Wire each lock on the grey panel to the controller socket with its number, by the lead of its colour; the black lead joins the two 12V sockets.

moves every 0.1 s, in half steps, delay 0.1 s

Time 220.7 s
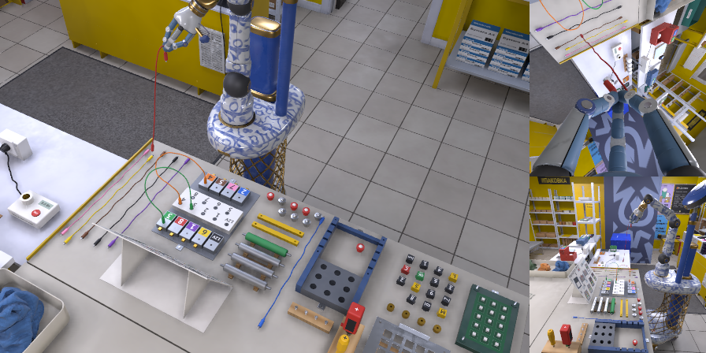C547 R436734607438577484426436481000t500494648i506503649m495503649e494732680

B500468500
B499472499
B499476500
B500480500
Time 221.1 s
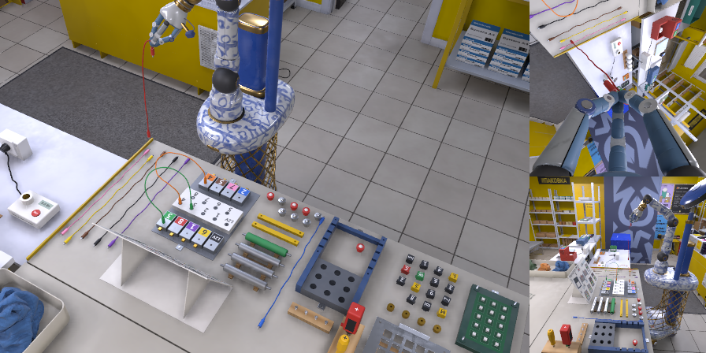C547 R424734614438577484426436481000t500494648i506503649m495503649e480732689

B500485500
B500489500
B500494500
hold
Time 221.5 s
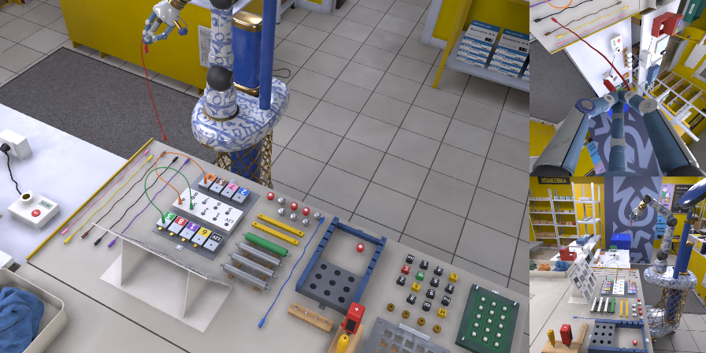C547 R419734617438577484426436481000t500494648i506503649m495503649e476732691

hold
hold
hold
hold
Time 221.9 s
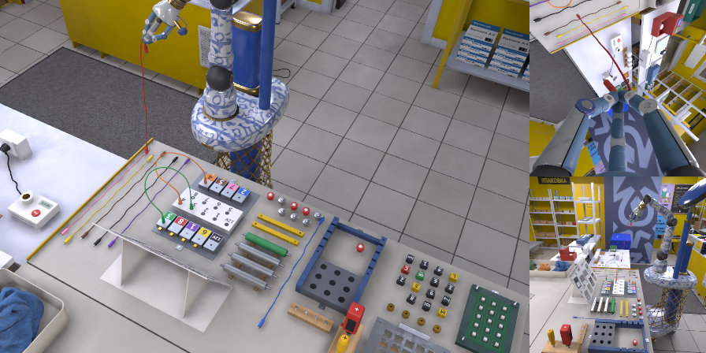C547 R420734616438577484426436481000t500494648i506503649m495503649e476732691

hold
hold
hold
hold
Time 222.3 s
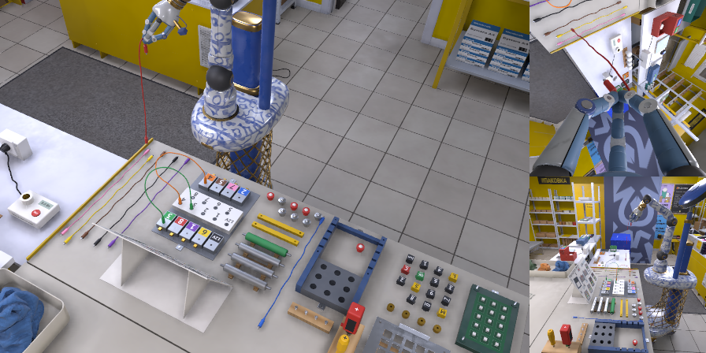C547 R420734616438577484426436481000t500494648i506503649m495503649e476732691

hold
hold
hold
hold
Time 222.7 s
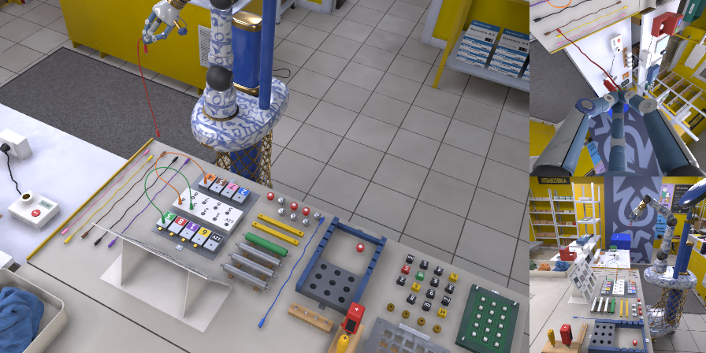C547 R420734616438577484426436481000t500494648i506503649m495503649e476732691

hold
hold
hold
hold
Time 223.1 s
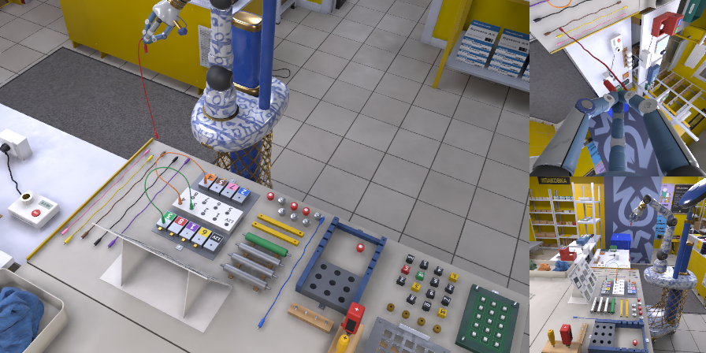C547 R420734616438577484426436481000t500494648i506503649m495503649e476732691

hold
hold
hold
hold
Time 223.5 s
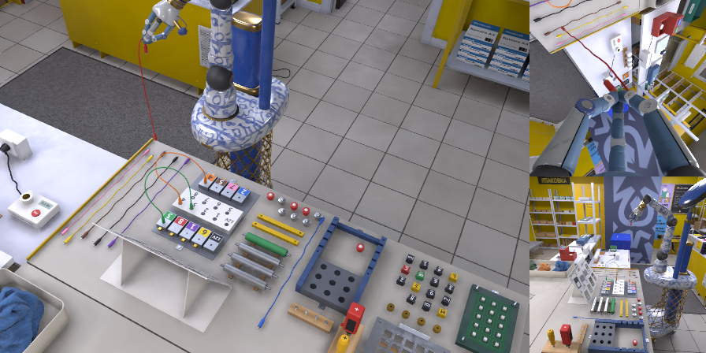C547 R420734616438577484426436481000t500494648i506503649m495503649e476732691

hold
hold
hold
hold
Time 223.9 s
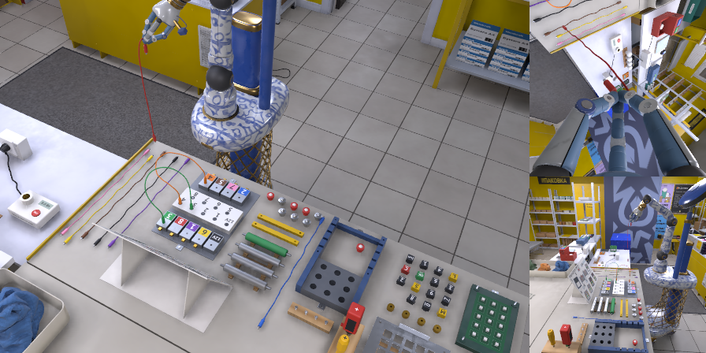C547 R420734616438577484426436481000t500494648i506503649m495503649e476732691

hold
hold
hold
hold
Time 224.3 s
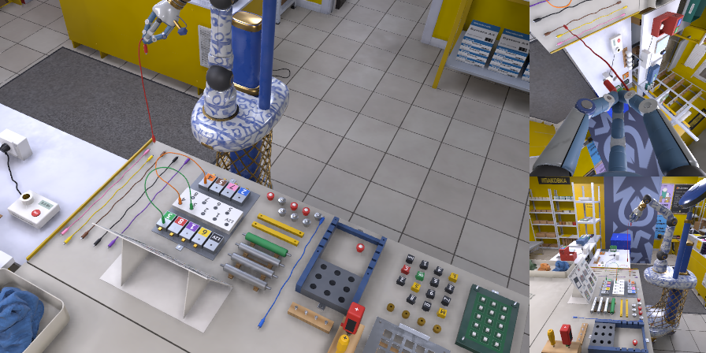C547 R420734616438577484426436481000t500494648i506503649m495503649e476732691

hold
hold
hold
hold
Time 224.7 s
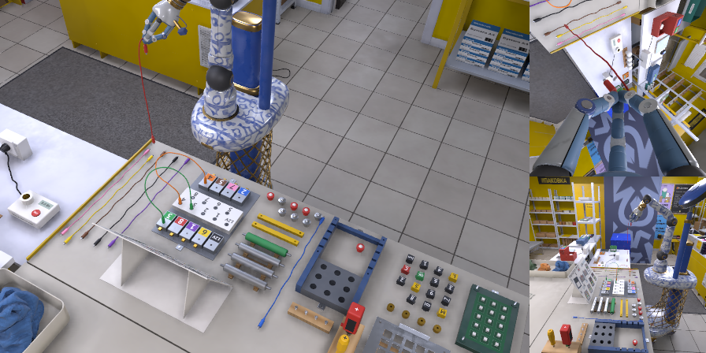C547 R420734616438577484426436481000t500494648i506503649m495503649e476732691

hold
hold
hold
hold
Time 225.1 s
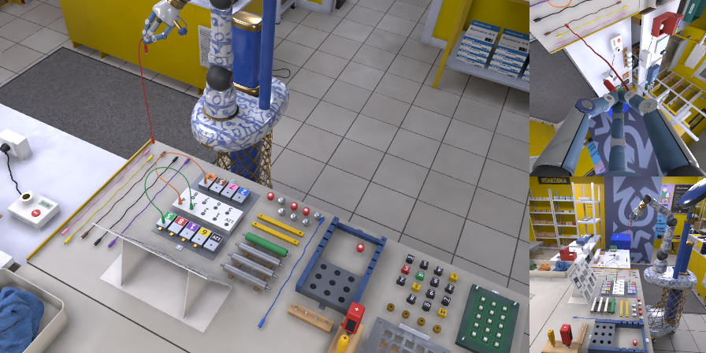C547 R420734616438577484426436481000t500494648i506503649m495503649e476732691

hold
hold
hold
hold
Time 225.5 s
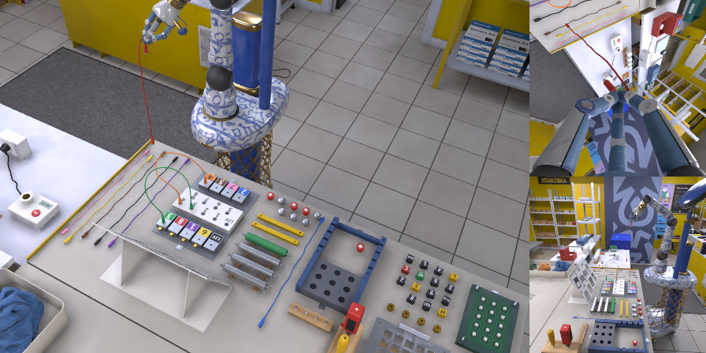C547 R420734616438577484426436481000t500494648i506503649m495503649e476732691

hold
hold
hold
hold
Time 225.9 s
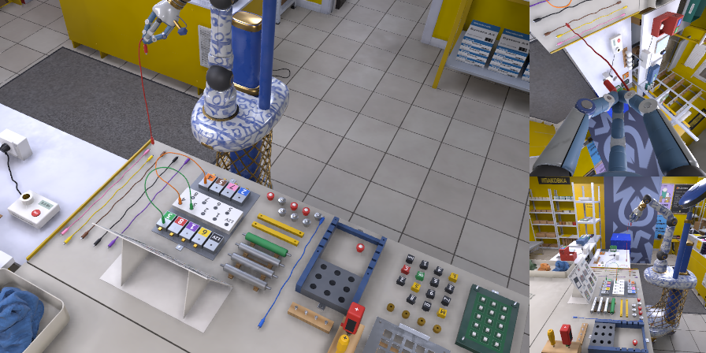C547 R420734616438577484426436481000t500494648i506503649m495503649e476732691

hold
hold
hold
hold
hold
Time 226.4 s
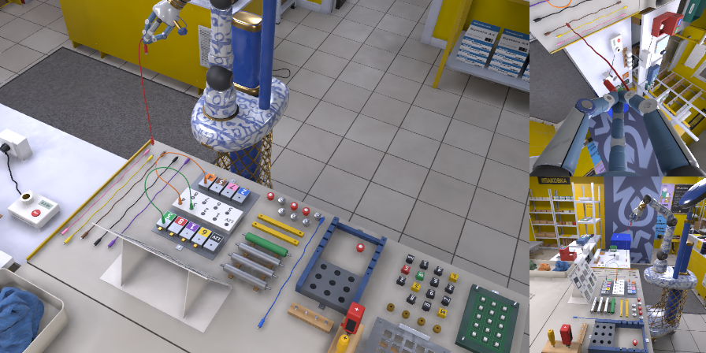C547 R420734616438577484426436481000t500494648i506503649m495503649e476732691

hold
hold
hold
hold
hold
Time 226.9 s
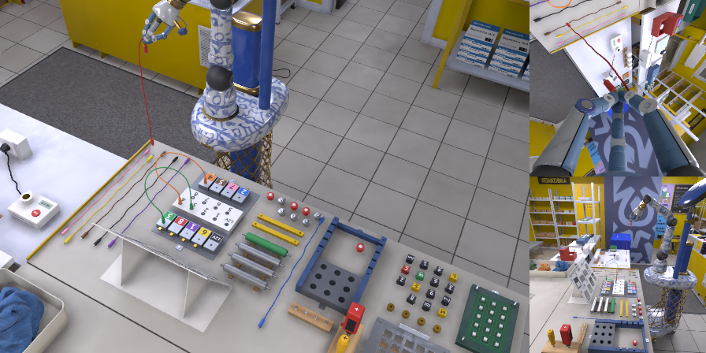C547 R420734616438577484426436481000t500494648i506503649m495503649e476732691

hold
hold
hold
hold
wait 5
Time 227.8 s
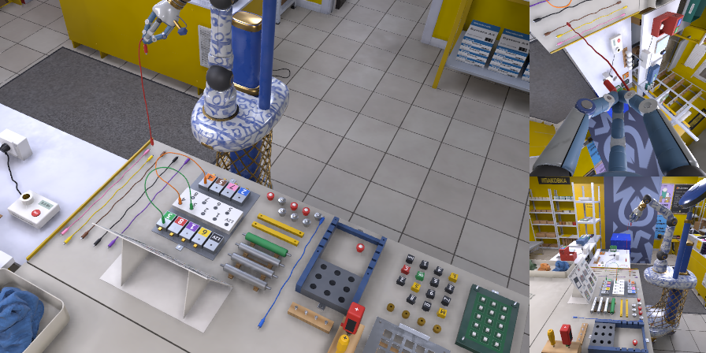C547 R420734616438577484426436481000t500494648i506503649m495503649e476732691

hold
hold
hold
hold
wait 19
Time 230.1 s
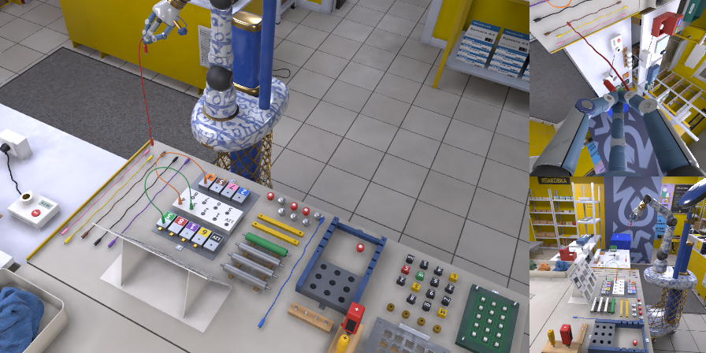C547 R420734616438577484426436481000t500494648i506503649m495503649e476732691

hold
hold
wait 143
R497540501
R492578503
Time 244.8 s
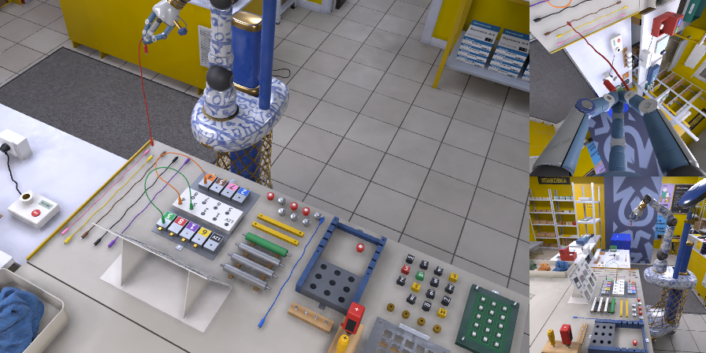C547 R419737616438577484426436481000t500494648i506503649m495503649e476733693

R491590507
R491578507
R490570505
R490564505
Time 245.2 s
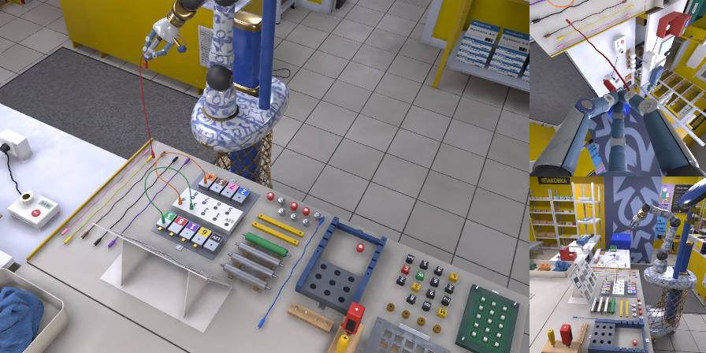C547 R417754617437576484426435481000t500494648i506503649m495503649e479734700

R492558503
R494554504
R497546503
R499538502
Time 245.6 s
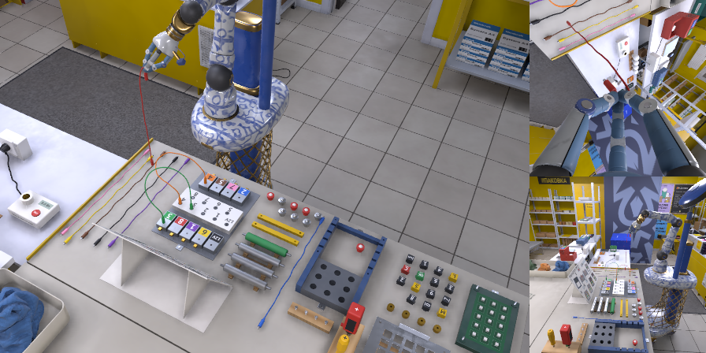C547 R416765618437576484426435481000t500494648i506503649m495503649e480735704

R500532500
R500530500
R500526500
R500524500
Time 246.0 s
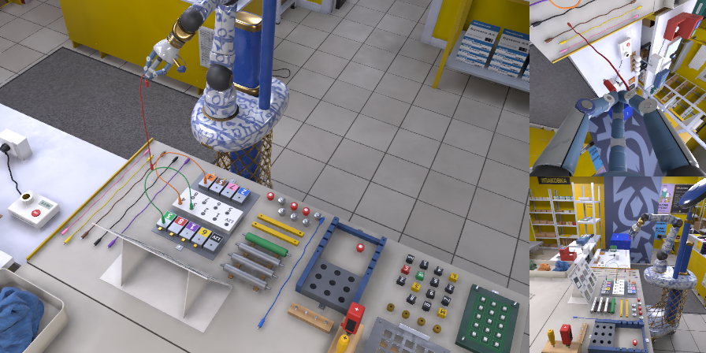C547 R416772618438576484426435481000t500494648i506503649m495503649e481736705

R501522498
R500522496
R495520491
R492518486
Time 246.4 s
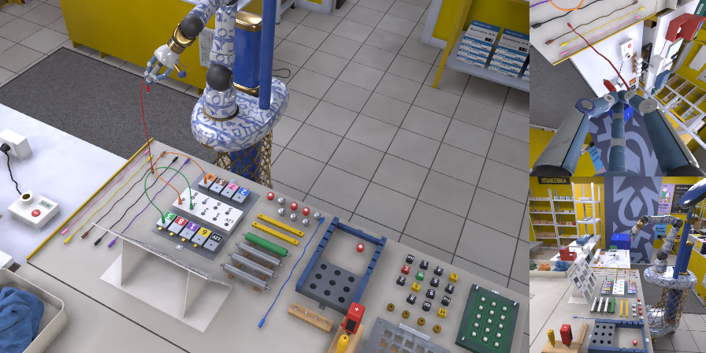C547 R415776617438576484426435481000t500494648i506503649m495503649e481735704

R487518478
R484516470
R477516461
R471516452
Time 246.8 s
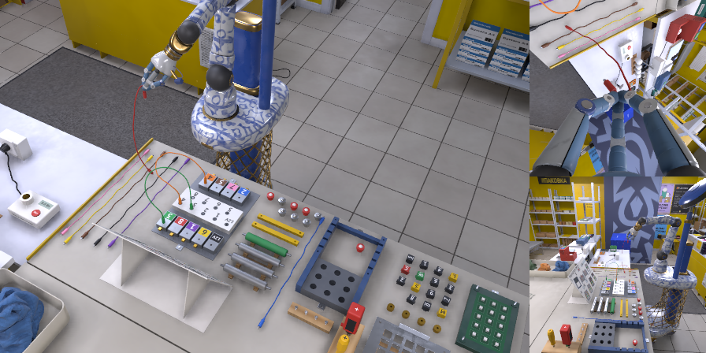C547 R412780611438577484426436481000t500494648i506503649m495503649e479734698

R467518442
R463520434
R459526428
R458530426
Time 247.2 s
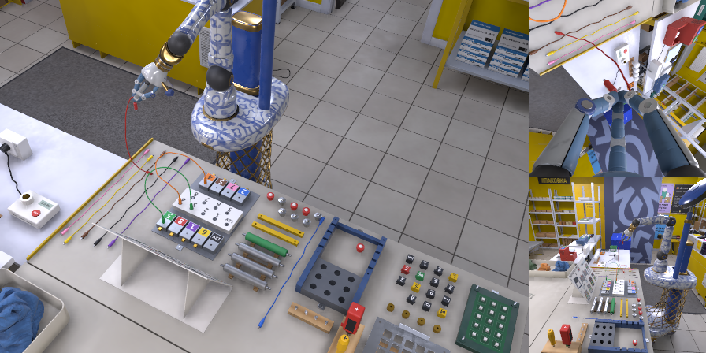C547 R406784600438577484426436481000t500494648i506503649m495503649e475732688

R458536421
R457542423
R459550428
R462558432
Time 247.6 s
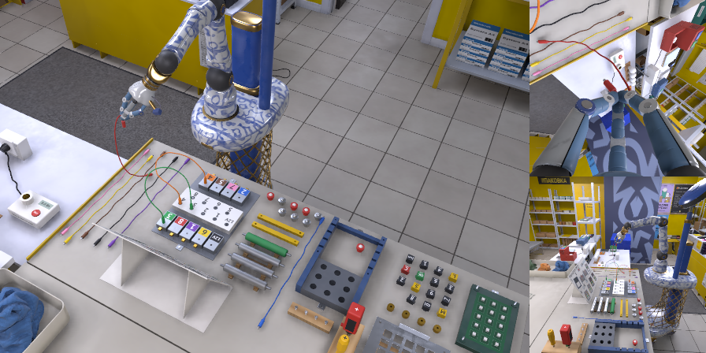C547 R397792584438577485425436481000t500494648i506503649m495503649e468733670

R469564436
R476566441
R491564445
R508560445
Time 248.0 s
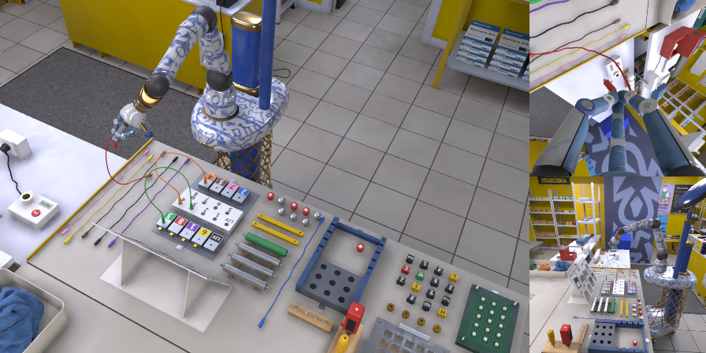C547 R390805571438577484425436481000t500494648i506503649m495503649e462737655

R534556445
R559552443
R582548444
R597548444501500498500
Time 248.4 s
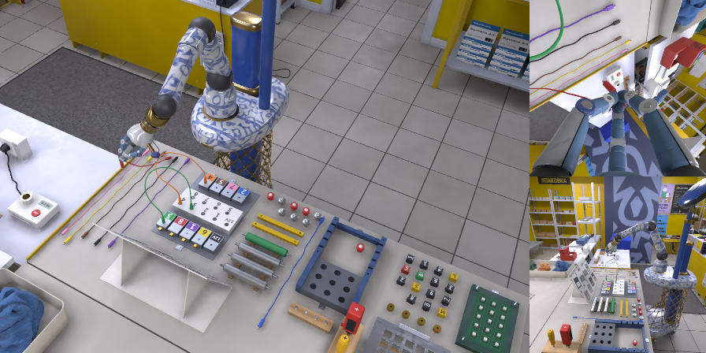C547 R399817559438577484426436481000t500494648i506503649m495503649e461742644

R607550441
R612552439499500497500
R614558439499498497500
R607564445500500496500
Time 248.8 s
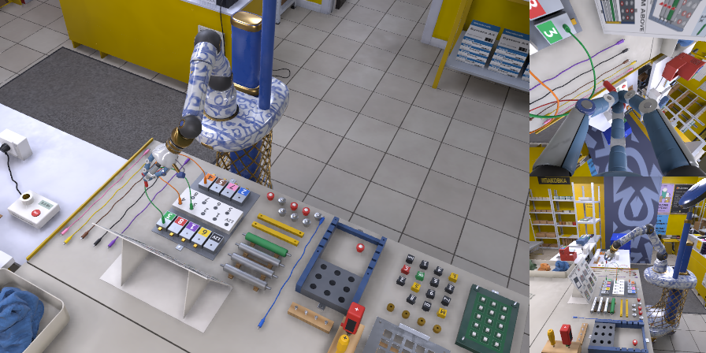C547 R424829545439578484425437481000t500494648i506503649m495503649e468749630

R591586454
R570606465
R542618480
R521616491
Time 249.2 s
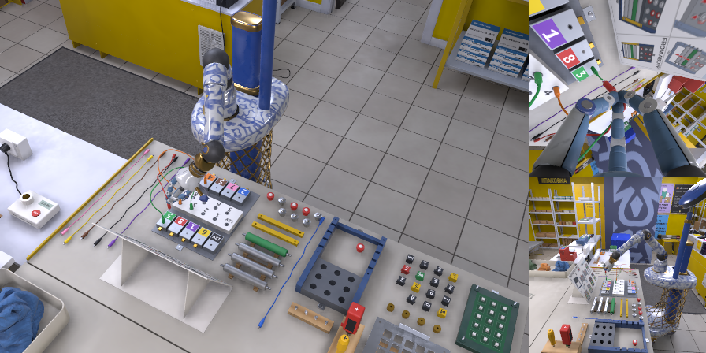C547 R439850538440578485424438482000t500494648i506503649m495503649e475760618

R508594497
R503566499
R499534502
hold
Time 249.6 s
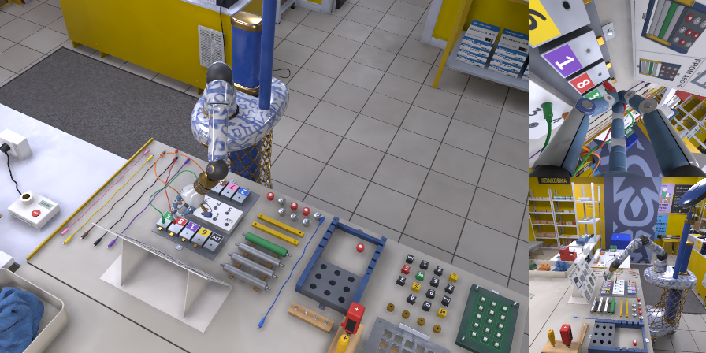C547 R441865537440578485424438482000t500494648i506503649m495504649e477767613

hold
hold
hold
hold
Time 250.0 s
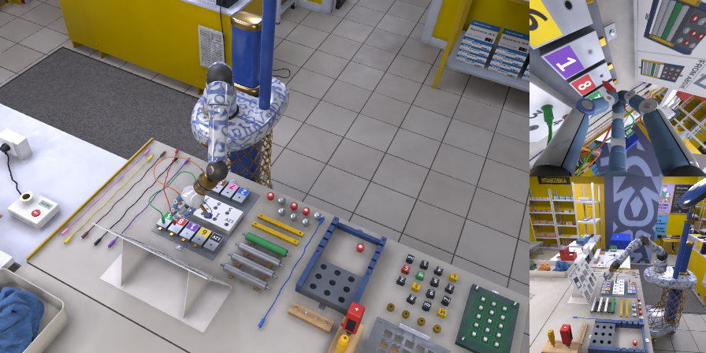C547 R440865537440578484424438482000t500494648i506503649m495504649e477767613

hold
hold
hold
hold
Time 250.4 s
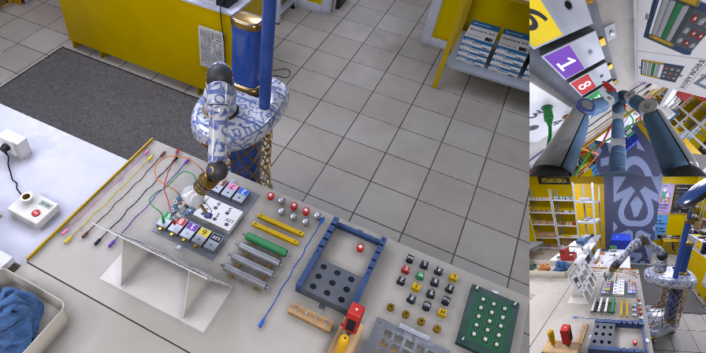C547 R440865537440578484424438482000t500494648i506503649m495504649e477767613

hold
hold
hold
hold
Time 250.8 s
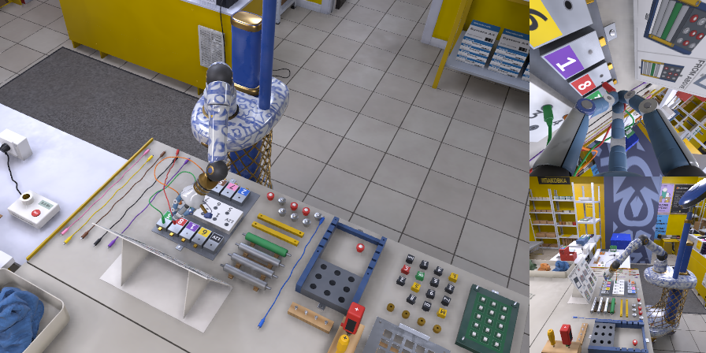C547 R440865537440578484424438482000t500494648i506503649m495504649e477767613

hold
hold
hold
hold
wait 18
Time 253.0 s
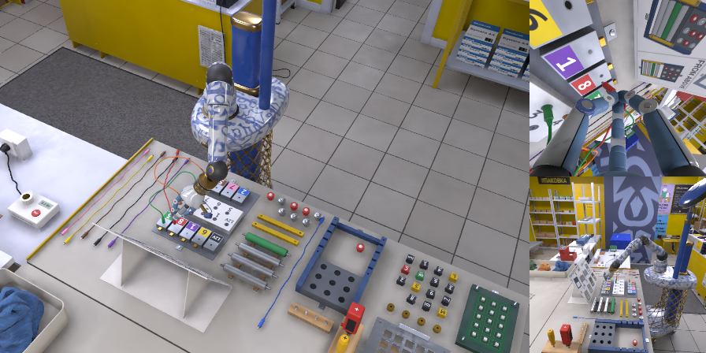C547 R440865537440578484424438482000t500494648i506503649m495504649e477767613

hold
hold
hold
hold
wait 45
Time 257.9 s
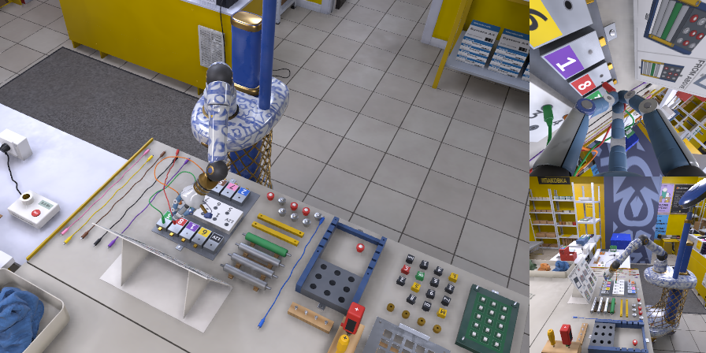C547 R440865537440578484424438482000t500494648i506503649m495504649e477767613

hold
hold
hold
hold
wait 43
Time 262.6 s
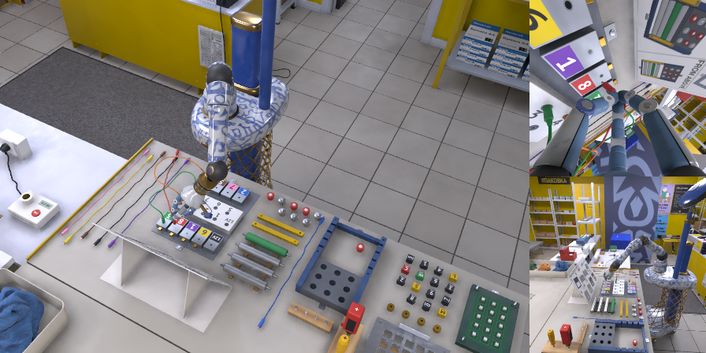C547 R440865537440578484424438482000t500494648i506503649m495504649e477767613

hold
hold
hold
hold
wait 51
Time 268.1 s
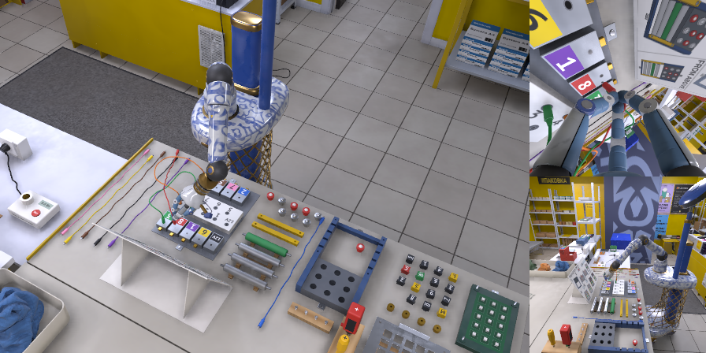C547 R440865537440578484424438482000t500494648i506503649m495504649e477767613

hold
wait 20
R500502500493500497500
R499506502486500497500
R499506502483500495500
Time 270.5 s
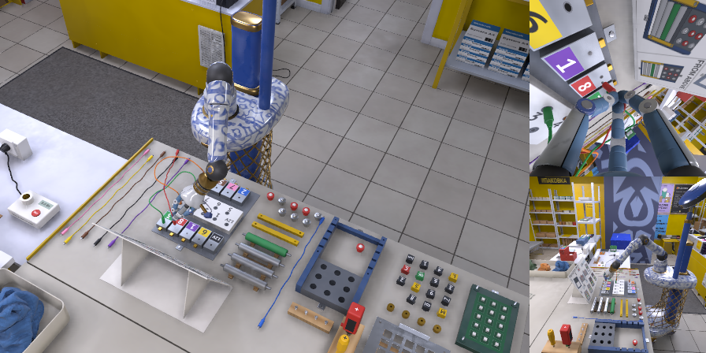C547 R440866537441579482423438484000t500494648i506503649m495504649e477767613

R499506502484500496500
R499504502490500498500
hold
hold
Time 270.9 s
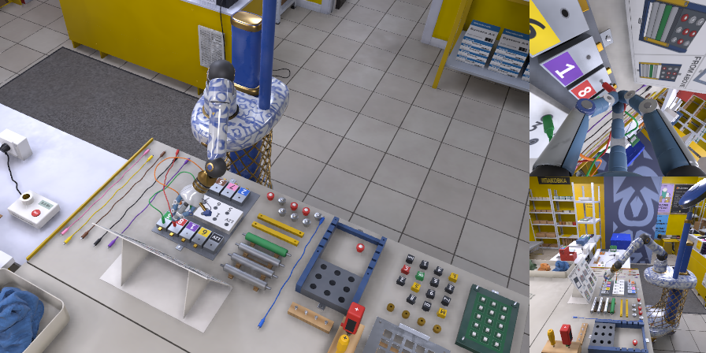C547 R440867537442578475422438489000t500494648i506503649m495504649e479765615

hold
hold
hold
hold
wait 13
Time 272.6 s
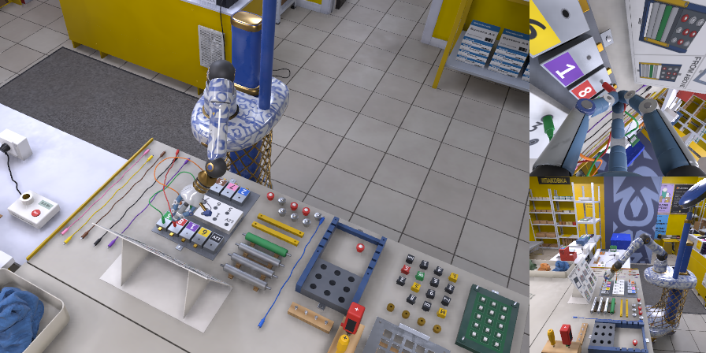C547 R440867537442578475422438489000t500494648i506503649m495504649e479765615

hold
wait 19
R501500498
R501502498
hold
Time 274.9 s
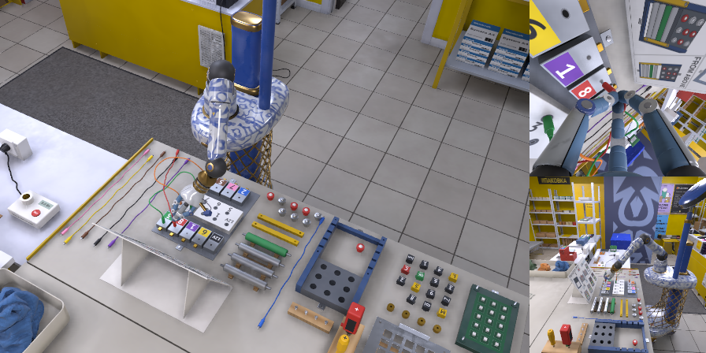C547 R440867537442578475422438489000t500494648i506503649m495504649e479765615

R500502500
hold
R500502500
R500502500
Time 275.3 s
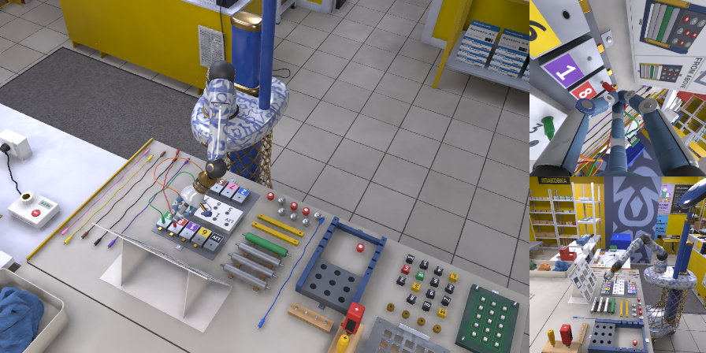C547 R441868537442578475422438489000t500494648i506503649m495504649e479765614

hold
hold
R500502500
hold
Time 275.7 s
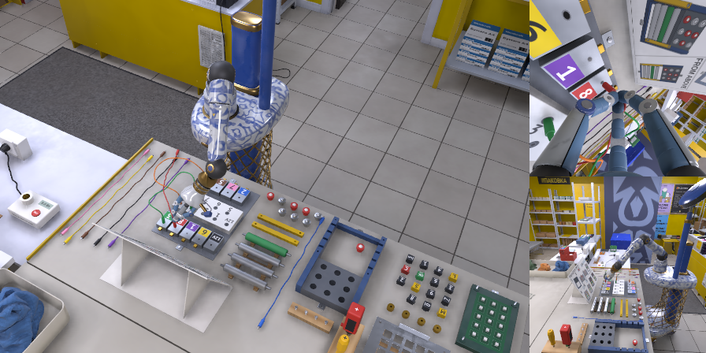C547 R441868537442578475422438489000t500494648i506503649m495504649e479765614

R500502500
hold
R499502502
R499504502
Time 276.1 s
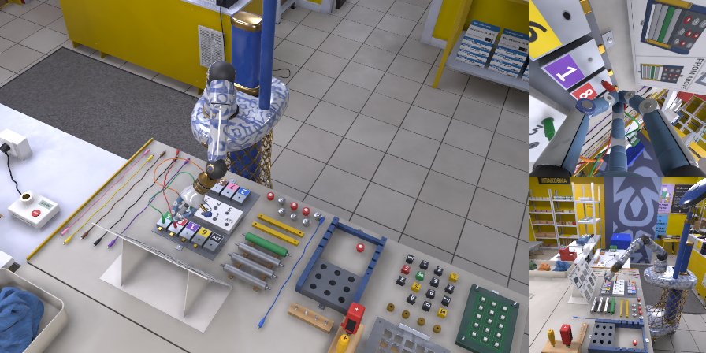C547 R441868537442578475422438489000t500494648i506504649m495504649e479766614

R500500500
hold
hold
hold
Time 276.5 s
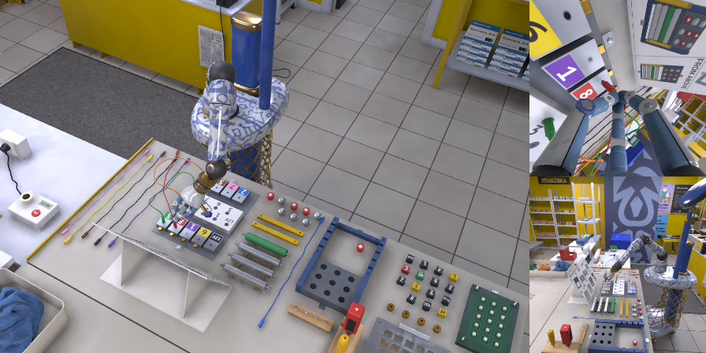C547 R441868537442578475422438489000t500495648i506504649m495504649e479766614

hold
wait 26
R499500502
R497498501
R497494501
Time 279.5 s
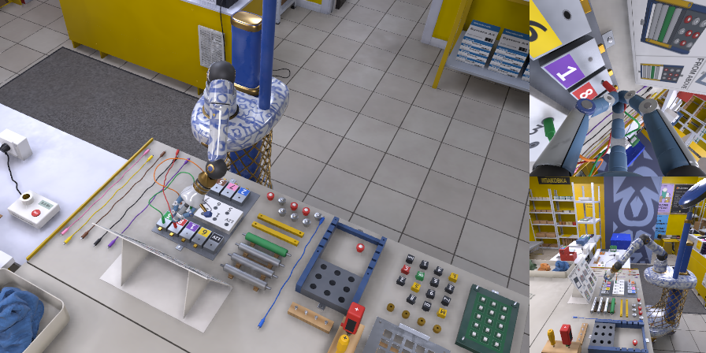C547 R440868537442578475422438489000t500494648i506504649m495504649e479765614

R499490502
hold
R500496500
hold
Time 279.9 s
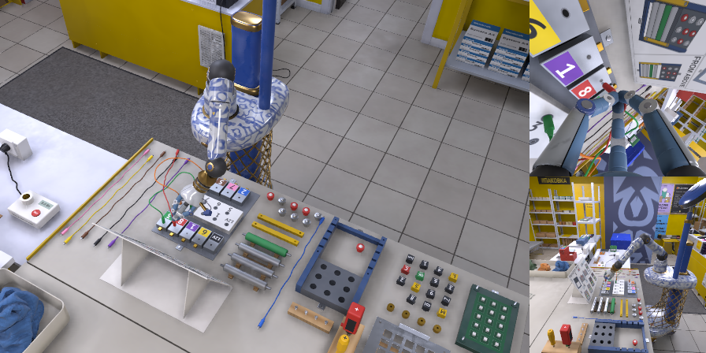C547 R440867538442578475422438489000t500494648i506503649m495504649e479765615

hold
hold
hold
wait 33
R502500501496500499500
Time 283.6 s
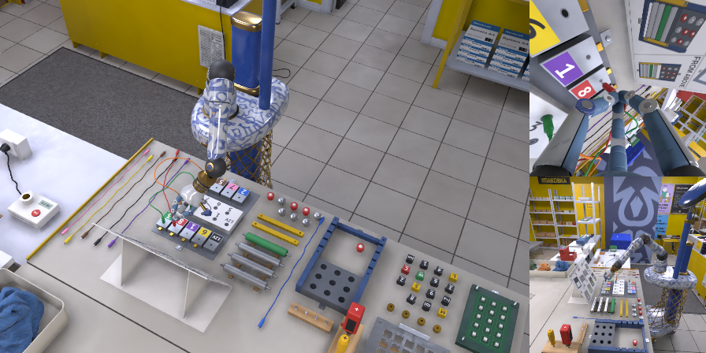C547 R440867537442578475422438489000t500494648i506503649m495504649e479765615

R504502501494500498500
hold
R500502500498500499500
hold
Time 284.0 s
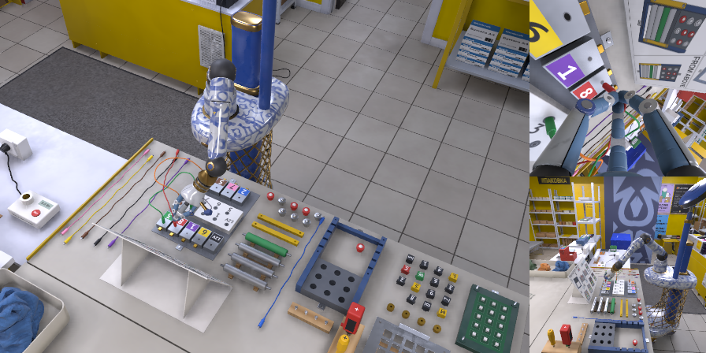C547 R441867538443577473421439491000t500494648i506503649m495504649e479764615

R500502500
R500502500
R500502500
hold
